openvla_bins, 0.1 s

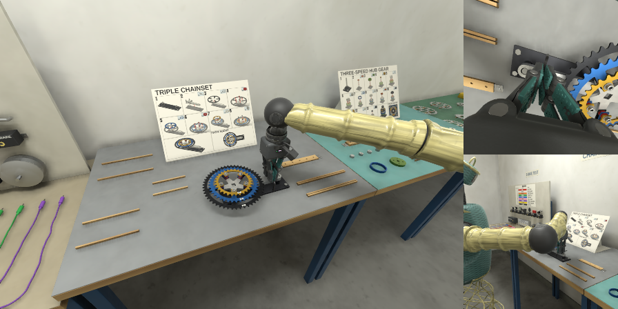R 137 68 712, 1 81 59, -94 20 -26, 5. Base. Camera 1384, 0 -81 -59

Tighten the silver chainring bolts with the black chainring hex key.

128 128 128 128 128 128 0 128 128 128
